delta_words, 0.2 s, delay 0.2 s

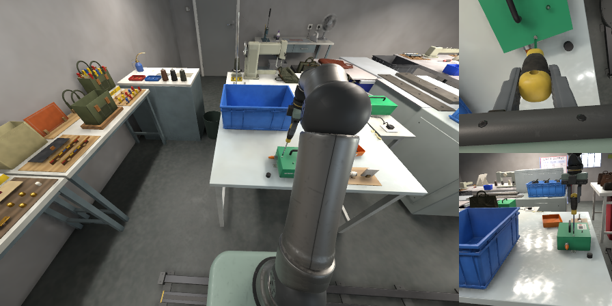R 289 439 568, 0 100 0, -30 0 -95, 31. Base. Camera 704, 0 72 69, 100 0 0

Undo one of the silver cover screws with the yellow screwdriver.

R left 2 down 12 tipaway 0 close 10 B500500500
